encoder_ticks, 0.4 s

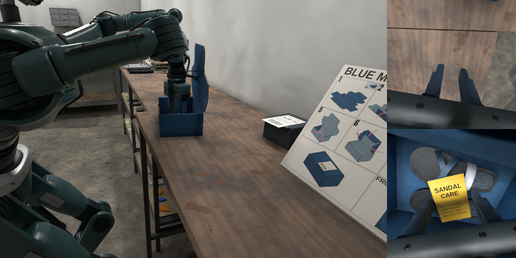R joints 105 1 -110 75 110 -76 56, 474 48 42, 0 -1 -100, 22 -97 1, 69. L joints 115 40 -107 67 107 -96 -79, 559 303 178, 2 0 -100, -97 25 -2, 27. Torso joints 308. Base. Camera 181 -793 339, 37 85 -37, 92 -39 2
3243,2061,800,2903,3300,1179,2685,69,3358,2502,828,2812,3269,956,1151,27,308,0,0,2048

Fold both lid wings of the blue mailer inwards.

3324,2085,846,2897,3359,1099,2661,29,3341,2408,878,2705,3337,935,1160,27,307,0,0,2048
